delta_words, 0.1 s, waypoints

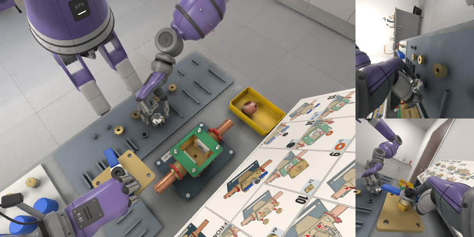R -109 462 86, 30 89 36, 81 -43 39, 0, tips 16 45 121, 24 52 124, 5 41 119, -11 43 56. L -74 569 310, 29 72 -64, 91 0 41, 27, tips 15 -18 124, 16 -75 126, 6 -45 63, -10 -43 56. Base. Camera 605, -2 88 48, 100 2 0

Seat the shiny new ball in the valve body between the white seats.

R up 3 ccw 1t500527486i493478487m499492494r500501501 L right 0 tipleft 1 open 13t500511500i500488500m500501506r500502506 B500500500
